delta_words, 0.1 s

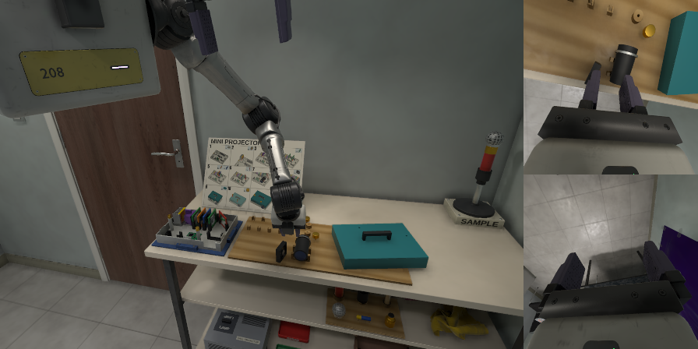R -21 -11 411, 13 99 8, 97 -11 -24, 94. L 70 516 729, 12 89 44, 98 -5 -17, 32. Base. Camera 640, -2 41 91, 100 4 0

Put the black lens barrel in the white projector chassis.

R right 0 L right 25 down 17 near 10 cw 4 tipright 1 B500500500
